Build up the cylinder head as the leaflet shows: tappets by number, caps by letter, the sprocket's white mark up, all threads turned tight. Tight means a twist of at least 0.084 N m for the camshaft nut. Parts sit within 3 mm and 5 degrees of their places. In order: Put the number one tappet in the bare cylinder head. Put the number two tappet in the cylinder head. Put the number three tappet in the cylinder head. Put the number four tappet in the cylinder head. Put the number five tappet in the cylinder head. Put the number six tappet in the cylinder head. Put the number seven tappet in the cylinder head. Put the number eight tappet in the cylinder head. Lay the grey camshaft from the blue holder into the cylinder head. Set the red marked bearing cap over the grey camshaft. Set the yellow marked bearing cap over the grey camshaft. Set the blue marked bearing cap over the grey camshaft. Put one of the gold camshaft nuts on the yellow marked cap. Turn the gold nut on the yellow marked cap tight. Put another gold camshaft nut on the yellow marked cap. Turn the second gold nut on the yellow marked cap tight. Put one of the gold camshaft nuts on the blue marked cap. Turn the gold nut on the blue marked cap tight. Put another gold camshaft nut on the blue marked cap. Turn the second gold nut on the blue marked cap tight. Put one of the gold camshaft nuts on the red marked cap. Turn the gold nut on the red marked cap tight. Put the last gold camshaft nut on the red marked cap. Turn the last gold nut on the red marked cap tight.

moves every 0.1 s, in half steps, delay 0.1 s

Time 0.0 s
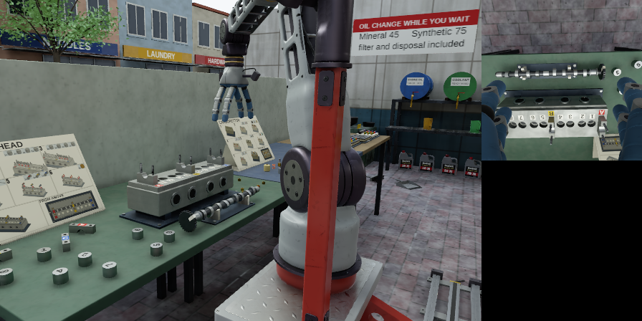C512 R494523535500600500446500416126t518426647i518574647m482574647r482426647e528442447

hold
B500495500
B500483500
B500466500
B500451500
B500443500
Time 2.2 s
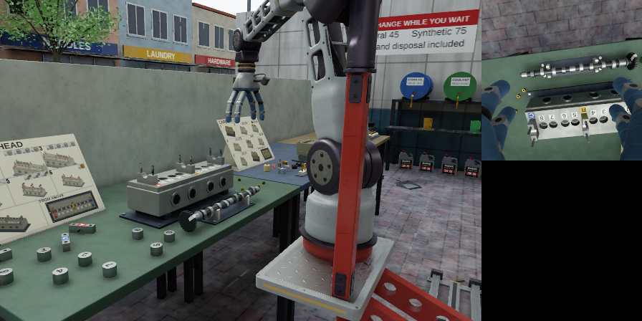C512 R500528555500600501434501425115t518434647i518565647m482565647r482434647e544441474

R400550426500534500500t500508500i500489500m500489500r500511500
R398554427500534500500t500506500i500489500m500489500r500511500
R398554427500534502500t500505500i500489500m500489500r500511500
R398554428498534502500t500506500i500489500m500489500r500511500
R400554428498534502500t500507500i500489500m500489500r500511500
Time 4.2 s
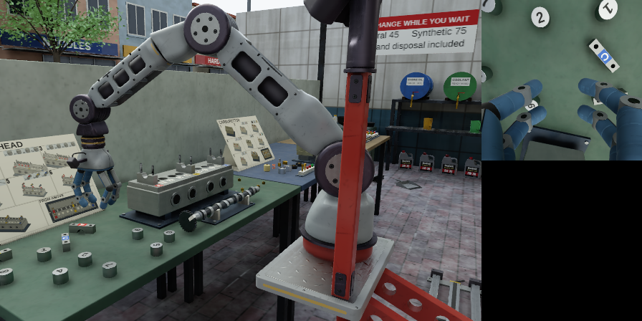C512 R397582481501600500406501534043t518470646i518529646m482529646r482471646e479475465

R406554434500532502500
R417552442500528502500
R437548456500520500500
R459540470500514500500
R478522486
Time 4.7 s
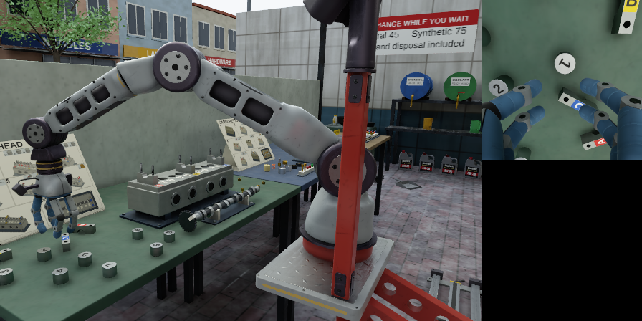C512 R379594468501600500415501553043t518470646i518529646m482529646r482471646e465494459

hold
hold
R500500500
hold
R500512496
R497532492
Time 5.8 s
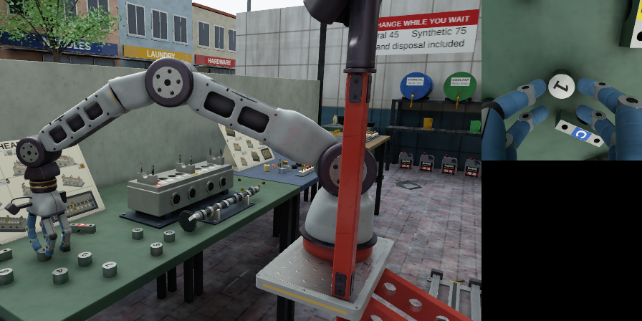C512 R378604466500600500416500554029t518478647i518523646m482523646r482478646e462500458

Rt500509496i500486495m500487495r500513495
Rt500514494i500478491m500480492r500520492
Rt500515494i500478491
Rt500516494i500476491m500488495r500512495
Rm500493498r500507498
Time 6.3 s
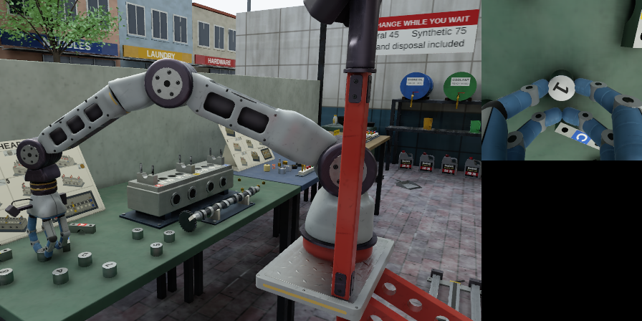C512 R378605466500600500416500554026t518479646i518521646m482506641r482494641e462500458

hold
hold
R498498498
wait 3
R505484510
R514464521
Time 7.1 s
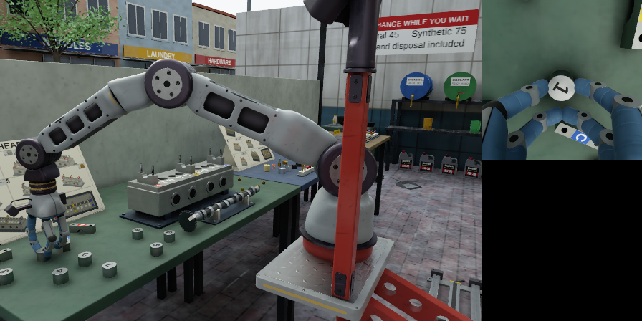C512 R377605466500600500416500554026t518479646i518521646m482506642r482494642e462499458

R529444541
R541436562
R553430583
R562428594
R567428599
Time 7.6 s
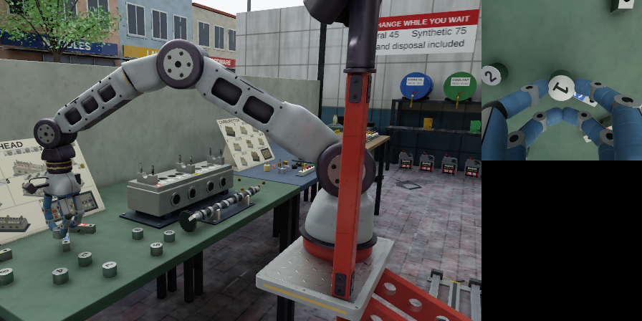C512 R387590480500600500416500554026t518479646i518521646m482506642r482494642e472484466

R567428601
R567430599
R567430599
R569432599
R567430601500500500500
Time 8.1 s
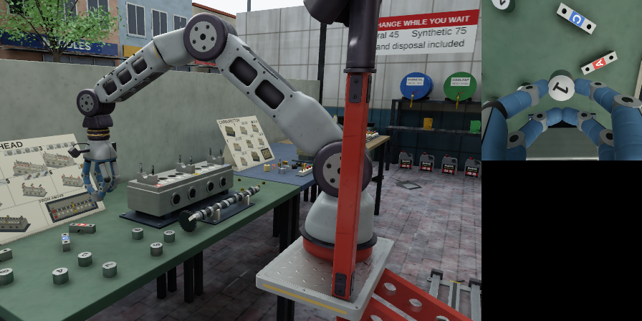C512 R403572505500600500416500554026t518479646i518521646m482506642r482494642e487470476

R567430601
R567432601
R569442601
R567454601
R558482590
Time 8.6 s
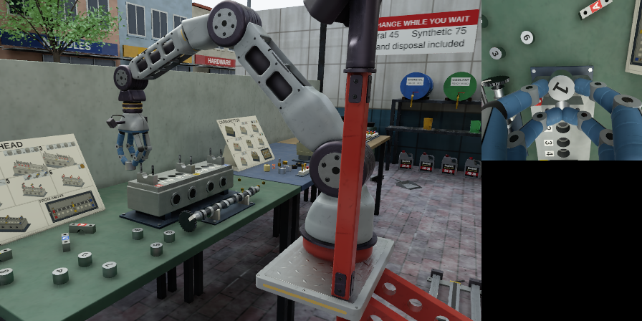C512 R421556531500600500416500554026t518479646i518521646m482506642r482494642e499464486

R548512573
R533550549
R521572530
R509574513
R505560506
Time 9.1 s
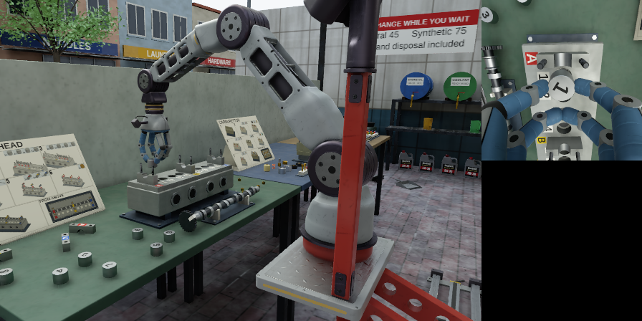C512 R430565545500600500416500554026t518479646i518521646m482506642r482494642e500467493

R500532502
R498514500
hold
hold
hold
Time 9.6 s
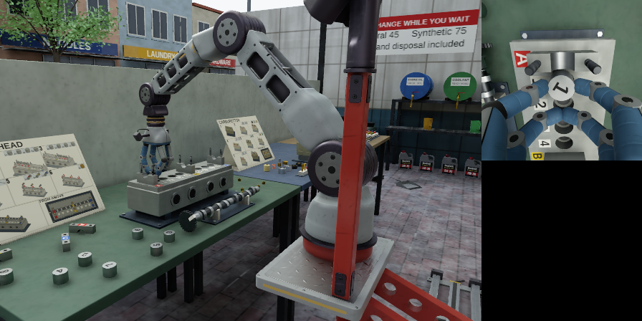C512 R430571545500600500416500554026t518479646i518521646m482506642r482494642e499468493

R500504504
R501508508
R501508508
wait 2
R502502500
R502502502
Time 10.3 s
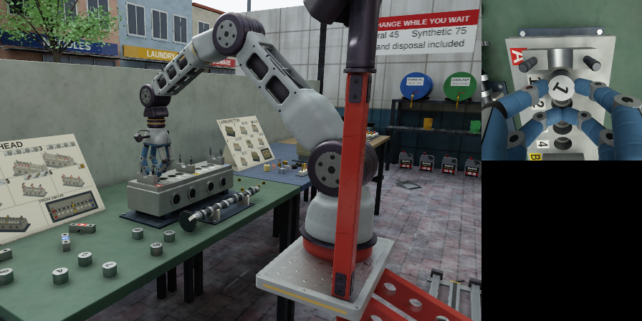C512 R430572546500600500416500554026t518479646i518521646m482506642r482494642e499469494

R502502502
R500504500
R500508500
R500510500
R500510500
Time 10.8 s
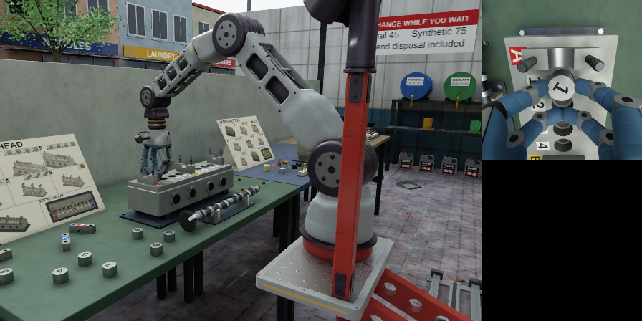C512 R431574547500600500416500554026t518479646i518521646m482506642r482494642e498469495

R500512500t500512496i500482493m500495497r500505497
R500512500t500504499i500494498m500498499r500502499
R500510500t500499500i500501500m500501500r500499500
hold
R500502500t500499500m500501500r500499500
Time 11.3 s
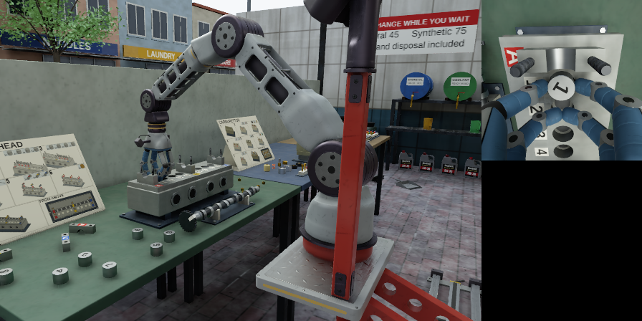C512 R430576547500600500416500554029t518477646i518523646m482507642r482493642e498470495

Ri500501500m500501500r500499500
Rt500497500i500502500m500503500r500497500
Rt500493500i500507500m500511502r500489502
Rt500491500i500508500m500518503r500482503
Rt500495500i500506500m500517504r500483504
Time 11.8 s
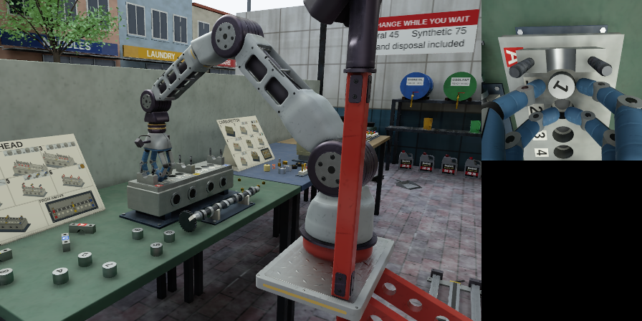C512 R431576547500600500416500554041t518471646i518528646m482516644r482484644e498470495

Ri500502500m500513503r500488503
R500480500t500501500r500493501
R500448500
R497420492m500502500r500498500
R492412479
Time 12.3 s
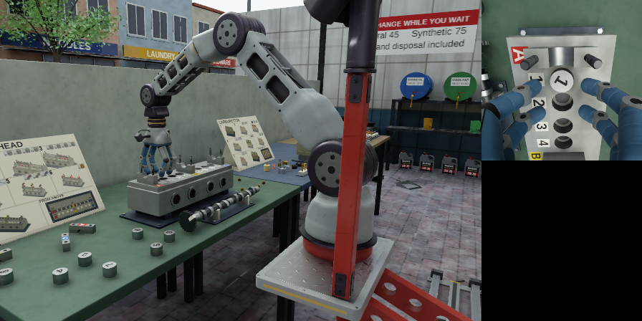C512 R430567546500600500416500554045t518470646i518530646m482529646r482471646e500467493

R487428457
R481454434
R474490408
R466520389
R463544381
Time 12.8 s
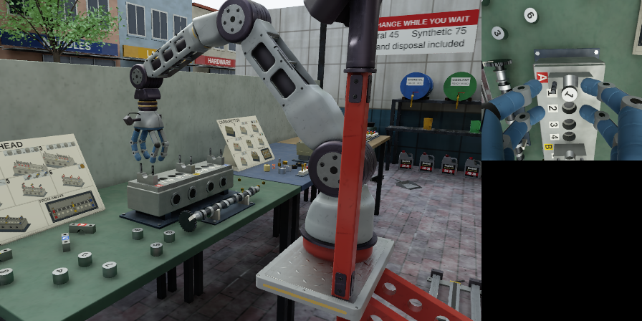C512 R425559528500600500416500554045t518470646i518530646m482530646r482471646e501461483

R465556379
R465562381498502500500
R465564381
R465564381
R465562381500500500500
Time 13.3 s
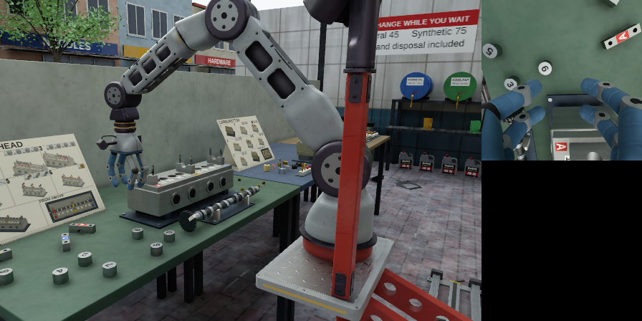C512 R416574498500600500416500554045t518470646i518530646m482530646r482471646e493463471

R465566381
R465566381
R468564387
R469562397
R475556418
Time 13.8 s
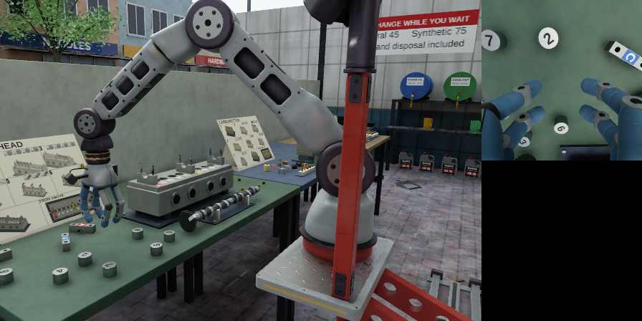C512 R408590469500600500416500554045t518470646i518530646m482530646r482471646e482470459

R482550442
R490532467
hold
hold
R500500502
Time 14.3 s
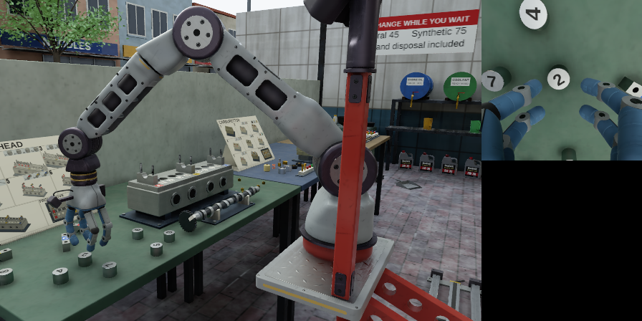C512 R405597461500600500416500554045t518470646i518530646m482530646r482471646e478474455

hold
R502504500
R504520498
R506536495t500501500i500498500m500498500r500501500
R504540498t500505500i500495500m500495500r500505500
R502530500t500508500i500492500m500491500r500508500
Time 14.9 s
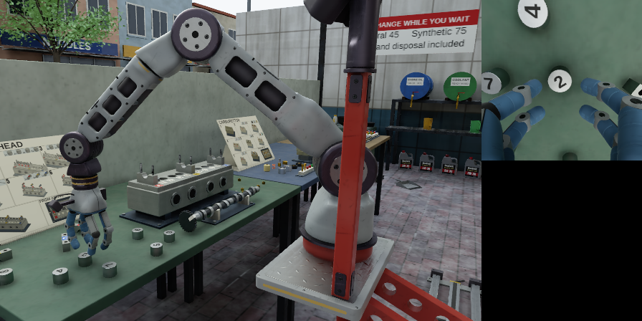C512 R406602460500600500416500554043t518470646i518530646m482529646r482471646e476476455

R500516500t500511500i500490500m500489500r500511500
Rt500501500i500498500m500498500r500502500
Rt500506498i500490497m500491497r500509497
Rt500511496i500482493m500484494r500516494
R500500500t500516494i500477491m500479491r500521492
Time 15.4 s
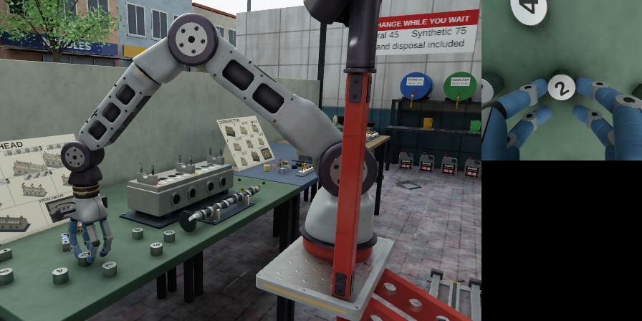C512 R406605460500600500416500554028t518478646i518522646m482518645r482482645e475478455

Ri500479492m500485494r500515494
Rt500517494i500477492m500491497r500509497
R500486502
R500464504
R506434515
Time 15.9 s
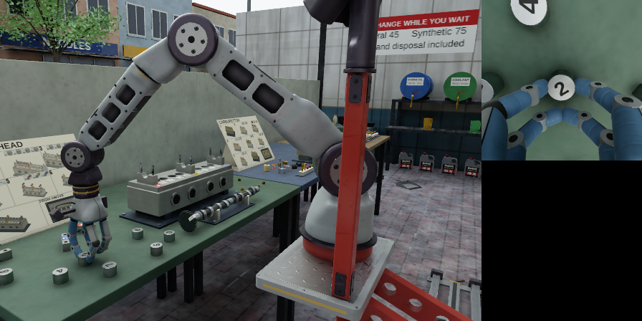C512 R406603460500600500416500554026t518479646i518521646m482506641r482494641e477476455

R509414531
R518404556
R525408580
R533418599
R534430609
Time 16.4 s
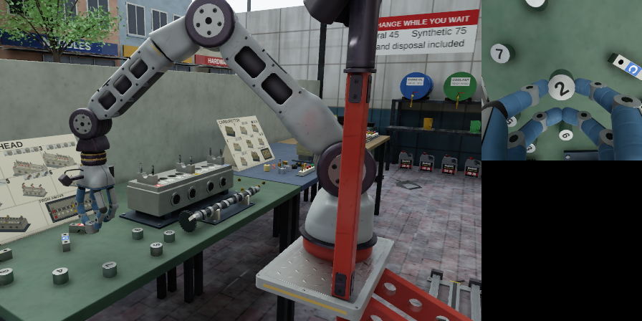C512 R410582473500600500416500554026t518479646i518521646m482506642r482494642e489464462

R536440615
R537444617
R537446619
R537446619
R537448619
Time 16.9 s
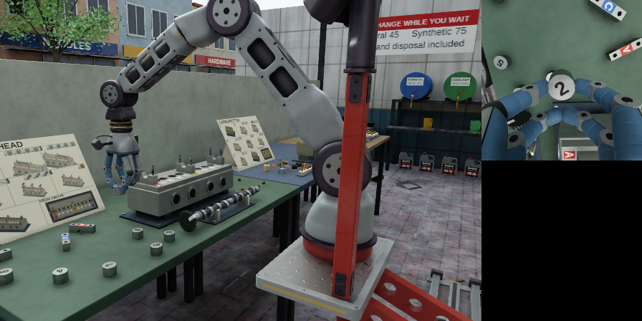C512 R419567502500600500416500554026t518479646i518521646m482506642r482494642e498460473

R537446617
R537448619
R537450619
R537460619
R537474617
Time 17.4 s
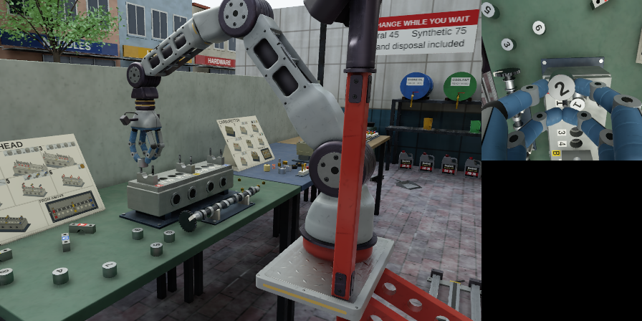C512 R429554532500600500416500554026t518479646i518521646m482506642r482494642e504460485

R533500603
R525528584
R516558555
R510582533
R505584513
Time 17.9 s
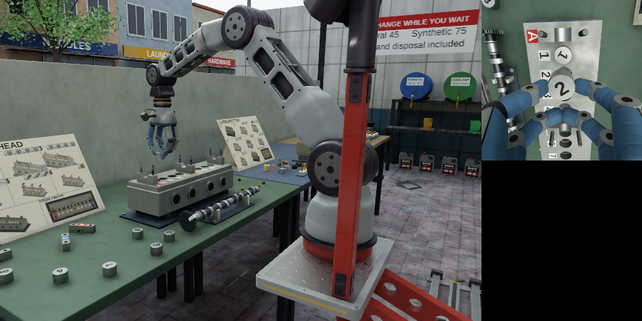C512 R435560553500600500416500554026t518479646i518521646m482506642r482494642e503467496

R503570506
R500542500
R500518498
hold
hold
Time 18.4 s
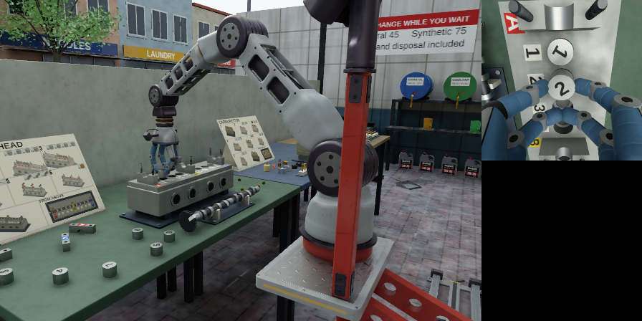C512 R436572554500600500416500554026t518479646i518521646m482506642r482494642e501470498

R500500500
hold
R500502502
hold
R500502502
R500504500
R500508500
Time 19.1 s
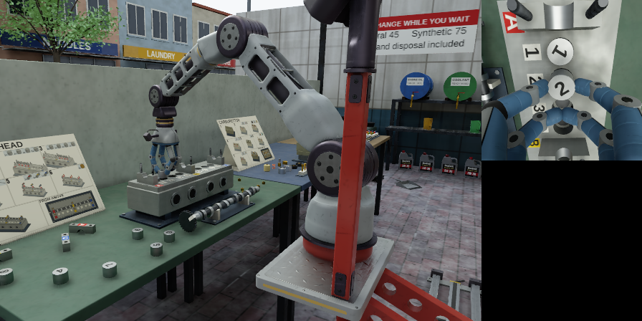C512 R436573555500600500416500554026t518479646i518521646m482506642r482494642e501470499

R500510500
R500510500
R500512500t500511496i500483494m500495497r500505497
R500512500t500503499i500495499m500498499r500502499
R500508500t500499500i500501500m500501500r500499500
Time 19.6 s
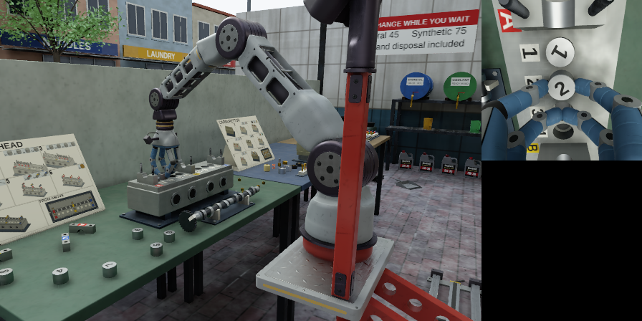C512 R436576555500600500416500554026t518479646i518521646m482506641r482494642e500471499

R500504500
Ri500501500m500501500r500499500
Rt500499500m500501500r500499500
Rt500497500i500503500m500503500r500497500
Rt500492500i500507500m500512503r500488503
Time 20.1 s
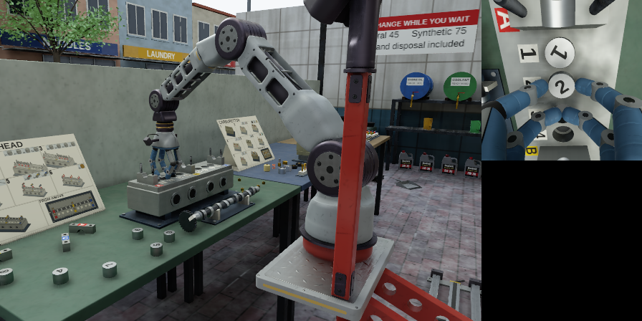C512 R436576555500600500416500554031t518476646i518524647m482508642r482492642e500471499

Rt500491500i500508500m500518504r500482504
Rt500495500i500505500m500517504r500483504
Rt500499500i500501500m500512502r500488502
R500498500m500507501
R502474498
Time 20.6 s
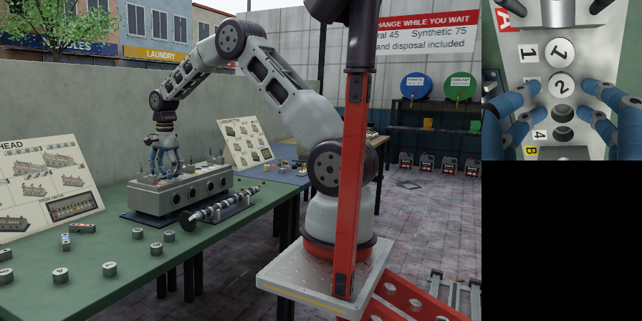C512 R436576555500600500416500554045t518469646i518530647m482528646r482472646e500471499

R502446496t500501500r500498500
R504424481
R508424463
R517436434
R523458413
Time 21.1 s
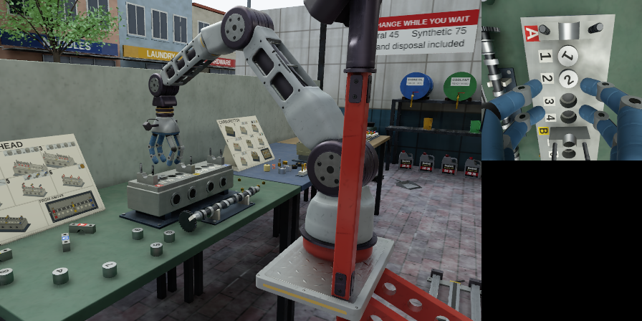C512 R437560548500600500416500554044t518470646i518530647m482529646r482470646e506462492

R529486392
R532506382
R533524378
R533534380
R532548386
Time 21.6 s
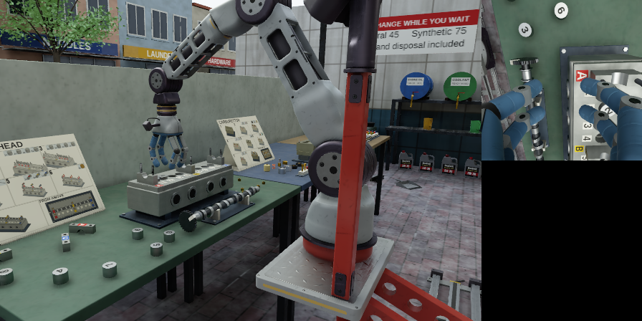C512 R445562519500600501416500554044t518470646i518530647m482529646r482470646e515451476

R529560392
R522580409
R518596426
R513608454
R508606477
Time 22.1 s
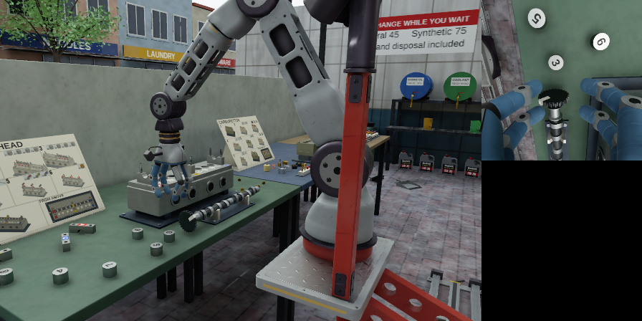C512 R451583498500600500416500554044t518470646i518530647m482529646r482470646e510451470

R503590494
R500568498
R500538500
hold
R500500500
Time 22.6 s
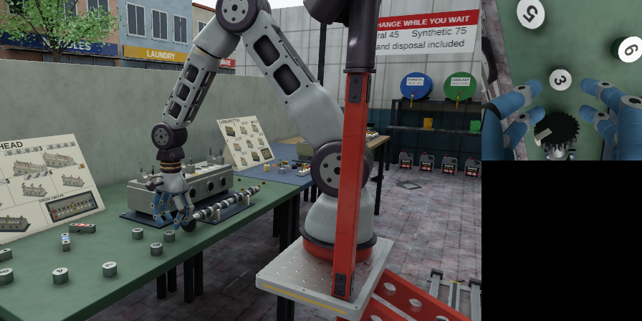C512 R451597497500600500416500554044t518470646i518530647m482529646r482470646e501458474

hold
hold
R500516500
R502534500t500501500i500498500m500499500r500501500
R502542500t500505500i500494500m500495500r500504500
R502532500t500508500i500491500m500492500r500508500
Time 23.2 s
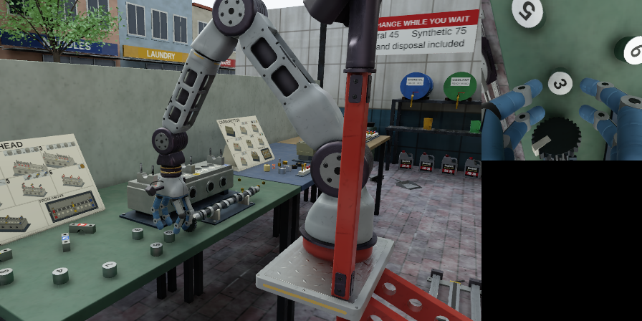C512 R451603497500600500416500554041t518471646i518528647m482528646r482471646e498460476

R500518500t500510500i500489500m500489500r500511500
Rt500504500i500495500m500495500r500509500
Rt500499500i500500499m500495500r500504500
Rt500502500i500496499m500499500
Rt500509497i500488496m500491497r500507497
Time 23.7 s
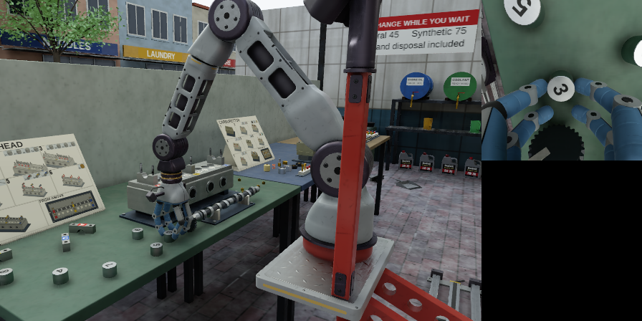C512 R451605497500600500416500554030t518477647i518522647m482519646r482481646e497462476

Rt500515495i500479493m500483493r500516494
Rt500518493i500475490m500479491r500520491
R500486500m500485494r500515494
R500464500t500518494i500475490
R500434500
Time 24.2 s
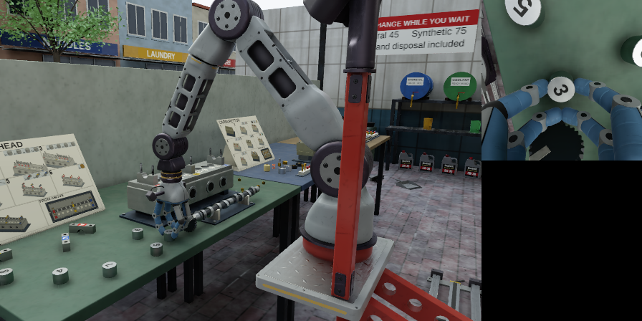C512 R451602497500600500416500554026t518479646i518521647m482505641r482494642e499460476

R500408502t500517494
R499390510
R497386525t500516494i500476491m500493497r500507497
R493396549
R488412578t500515494i500477491m500494497r500506497
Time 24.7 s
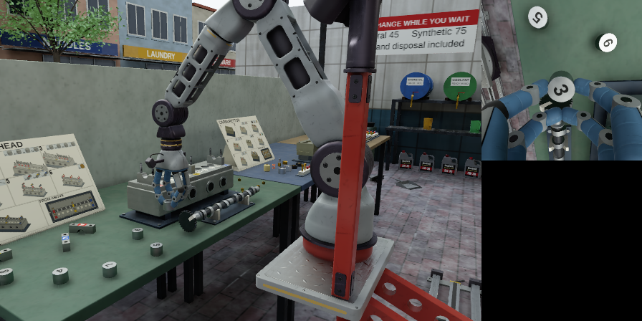C512 R451577502500600500416500554026t518479647i518521647m482505642r482493642e514450471

R485436604i500478492m500495498r500506498
R483458619t500515495r500505498
R482476629
R480486631
R480494633
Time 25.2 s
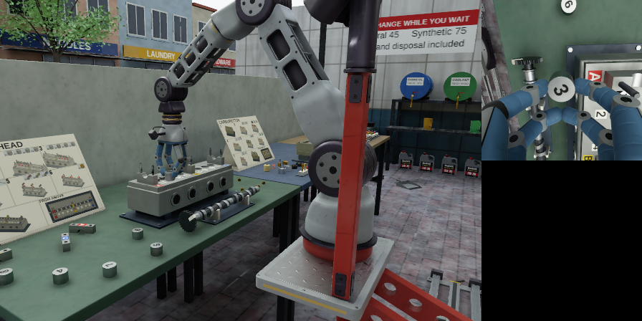C512 R446566531500600499416500554026t518479647i518521647m482506642r482493642e512454483

R480498633t500514495i500479493m500496498r500504498
R481506627t500513495i500480493m500497498
R482514615r500503498
R485524588i500481493m500497499r500503499
R492534557
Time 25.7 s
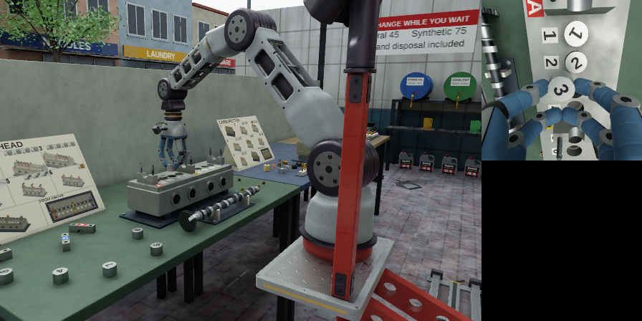C512 R442568561500600499416501554026t518479647i518521647m482506642r482493642e505468500

R497530526i500479492m500496498r500504498
R499516510
R498502502
hold
hold
R500502498
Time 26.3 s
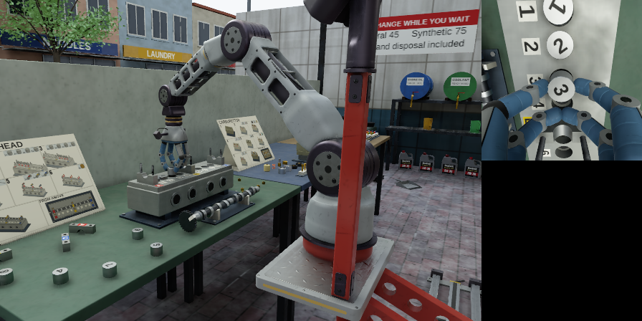C512 R442572564500600500416500554026t518479647i518521647m482506642r482493642e503471503

R500506498
R500508500
R500510500
R500512500
R500512500t500511497i500484495m500497499r500503499
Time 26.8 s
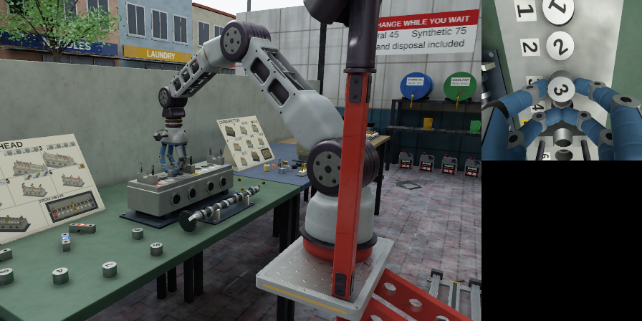C512 R442574564500600500416500554026t518479647i518521647m482506642r482493642e503472504

R500512500t500504499i500495499m500499500r500501500
R498512498t500499500i500501500m500501500r500499500
hold
R500502500t500499500i500501500m500501500r500499500
Ri500501500m500501500r500499500
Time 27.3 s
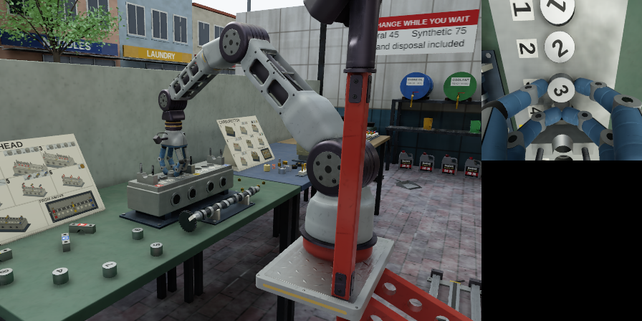C512 R441576564500600500416500554029t518477647i518522647m482507642r482492642e502473504

Rt500497500i500503500m500503500r500497500
Rt500493500i500507500m500511502r500489502
Rt500491499i500511499m500518503r500483503
Rt500495499i500511499m500518503r500483503
Rt500499500m500513503
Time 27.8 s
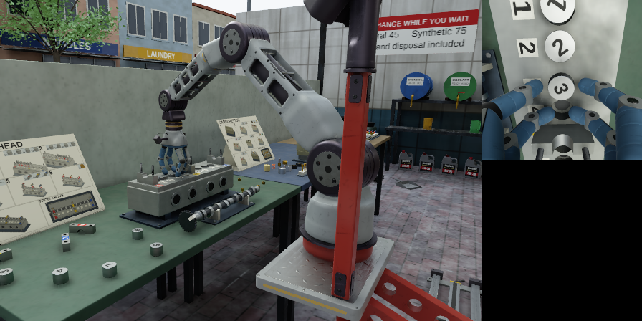C512 R441576564500600500416500554047t518469646i518531646m482522645r482477645e503473504

R500496500i500499500r500493501
R500470498m500504501
R498438496r500498501
R492412483498500502500
R486410463
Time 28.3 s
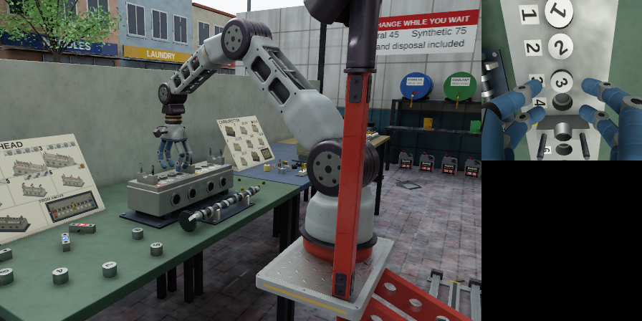C512 R441566563500600500416500554045t518470647i518531646m482530646r482470646e505469501

R476426430496500502500
R466454405496500502500
R457484384494500503500
R454506374494500503500
R454522368492500503500
